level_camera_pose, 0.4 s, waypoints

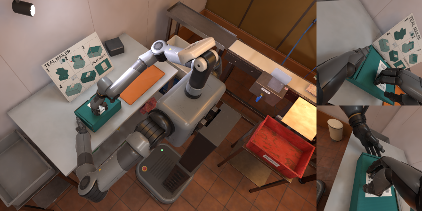R -243 1175 617, 23 97 6, -87 24 -42, 33, tips 17 25 124, 26 79 126, 6 71 126, -15 69 121. L -300 1180 561, 44 20 87, 77 -59 -25, 28, tips 58 -103 74, 33 -142 97, 6 -153 101, -22 -144 97. Base. Camera 2156, 8 87 49, 100 -9 0
R439794404523597506413524458033t500500500i500500500m500500500r500500500 L425795390544520587577441475028t500500500i500500500m500500500r500500500 B500500500

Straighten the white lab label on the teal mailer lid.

R445796413526596507413526457026t500501500i499488499m500498500 L425795391544520587577441475028m500501501
